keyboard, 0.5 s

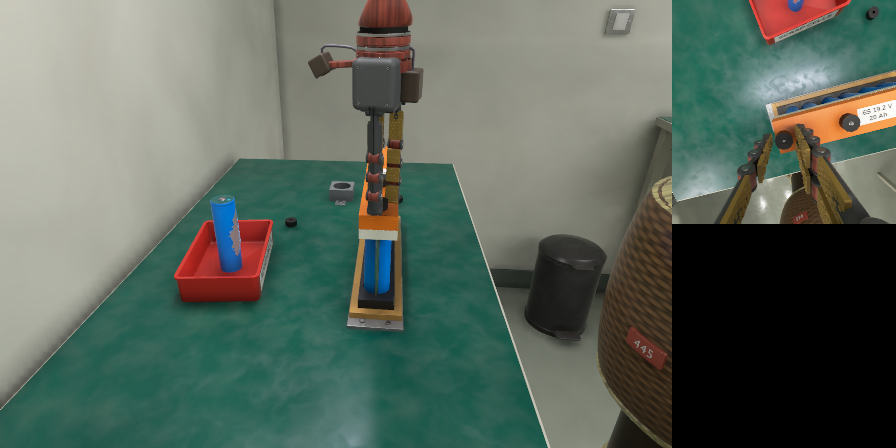R 56 242 569, 1 100 1, 33 -1 95, 34. Base. Camera 444, -1 45 89, 100 1 0

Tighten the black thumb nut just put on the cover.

> q1 x20
